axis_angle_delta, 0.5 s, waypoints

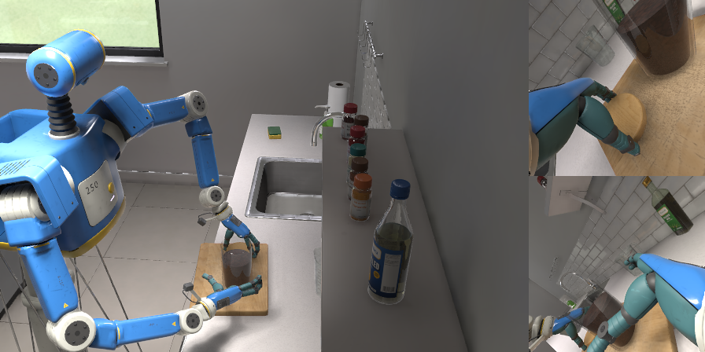R 462 118 149, -17 99 1, 99 17 0, 96, tips 15 -36 106, 21 130 107, 4 130 108. L 410 368 47, 2 0 -100, -99 12 -2, 96, tips 14 8 124, 21 -105 124, 4 -103 125. Base. Camera 876 -1145 1239, -21 85 -49, 97 24 0

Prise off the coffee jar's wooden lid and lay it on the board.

right position: 0.0 0.0 0.0; thumb: -0.1 0.0 0.0; index: 0.0 0.0 0.0; middle: 0.0 -0.1 0.0
left position: 0.0 0.0 -0.1; rotation: -0.59 0.81 0.09 0.1; thumb: 0.1 2.8 -1.7; index: 0.0 -2.4 -1.7; middle: 0.0 -2.7 -1.7
base: 0.0 0.0 0.0
